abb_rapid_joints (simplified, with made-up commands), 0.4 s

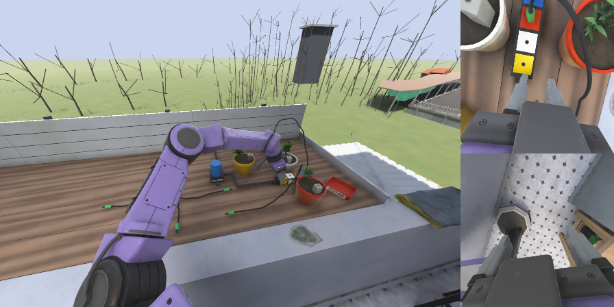R joints 159 -17 -58 79 72 -127 -4, 407 -423 374, 0 0 -100, 0 -100 0, 94. L joints 123 31 38 71 122 59 143, 677 243 71, 31 -24 -92, -60 -80 0, 32. Torso joints 732. Base. Head 41 33. Camera 117 59 549, 63 56 -54, 66 -75 0
T_ROB_R: MoveAbsJ [159.0,-16.6,-57.9,78.9,72.4,-127.5,-4.0], v10, fine, tool0;
T_ROB_R: g_MoveTo 94.0;
T_ROB_L: MoveAbsJ [122.9,31.3,38.0,70.5,122.1,58.8,142.8], v10, fine, tool0;
T_ROB_L: g_MoveTo 32.3;
Set_torso [732.0];
Set_base [0.0,0.0,0.0];
Set_head [41.5,32.9];

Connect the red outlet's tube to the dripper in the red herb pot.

T_ROB_L: MoveAbsJ [129.0,23.9,29.8,72.9,117.0,80.6,140.2], v150, fine, tool0;
Set_base [-0.1,0.0,0.0];
Set_head [41.3,32.9];
